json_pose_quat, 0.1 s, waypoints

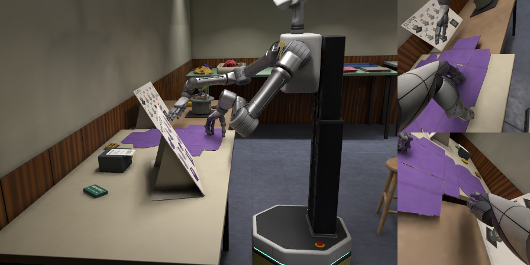R 716 -300 804, 3 5 -100, 50 87 5, 39, tips 30 105 101, 29 155 105, 5 166 110, -19 157 105. L 462 -11 803, -7 5 -100, -76 64 8, 79, tips 11 -3 134, 25 -98 136, 6 -99 135, -11 -99 131. Base. Camera 295 1985 1385, 13 -95 -28, -99 -13 -3
{"right": {"position": [0.716, -0.300, 0.804], "rotation": [0.007, 0.258, 0.966, 0.025], "gripper": 0.039, "thumb": [0.030, 0.105, 0.101], "index": [0.029, 0.155, 0.105], "middle": [0.005, 0.166, 0.110], "ring": [-0.019, 0.157, 0.105]}, "left": {"position": [0.462, -0.011, 0.803], "rotation": [0.023, 0.422, -0.905, -0.036], "gripper": 0.079, "thumb": [0.011, -0.003, 0.134], "index": [0.025, -0.098, 0.136], "middle": [0.006, -0.099, 0.135], "ring": [-0.011, -0.099, 0.131]}, "base": [0.000, 0.000, 0.000]}

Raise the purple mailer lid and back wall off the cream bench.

{"right": {"position": [0.716, -0.301, 0.804], "rotation": [0.008, 0.258, 0.966, 0.025], "index": [0.029, 0.155, 0.104]}, "left": {"rotation": [0.022, 0.422, -0.906, -0.035], "thumb": [0.010, -0.003, 0.134], "middle": [0.007, -0.098, 0.136], "ring": [-0.011, -0.100, 0.131]}, "base": [0.030, 0.011, 0.003]}
